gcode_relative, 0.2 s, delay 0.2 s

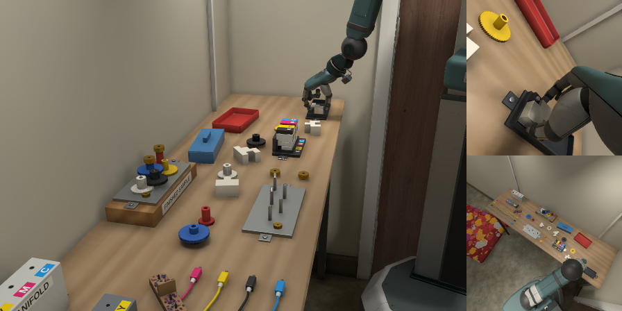R 15 -496 36, -24 -4 -97, 22 -97 -2, 24, tips 15 20 124, 15 73 125, 6 45 63. Base. Camera 1371 91 499, -76 -52 -40, -55 83 -3

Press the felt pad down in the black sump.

G91 G1 X0.0 Y0.0 Z0.0 A0.0 B0.0 C0.0 S29.7
M100 (thumb) -0.2 -5.3 0.1
M100 (index) -0.4 4.9 0.0
